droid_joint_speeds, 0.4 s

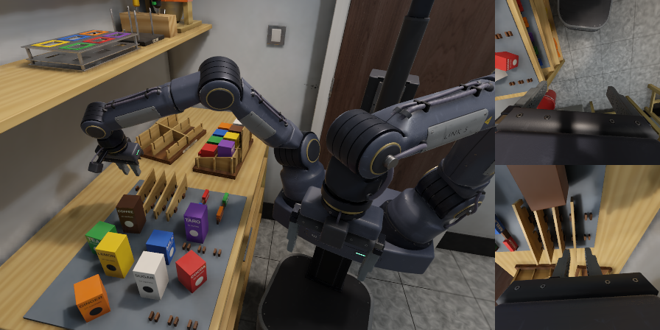R joints 16 39 -57 68 2 73 102, 309 -643 141, -34 -12 -93, 32 -95 0, 26. L joints -41 36 -4 74 -14 83 41, 445 -33 267, 0 0 -100, 0 100 0, 110. Torso joints 498. Base. Camera 777 -37 655, -75 -34 -57, -44 89 5

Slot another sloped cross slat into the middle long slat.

[-0.04, 0.01, -0.01, 0.02, 0.03, 0.01, 0.11, 0.76, 0.00, 0.00, 0.00, 0.00, 0.00, 0.00, 0.00, 0.00, 0.000, 0.000, 0.000, 0.000]
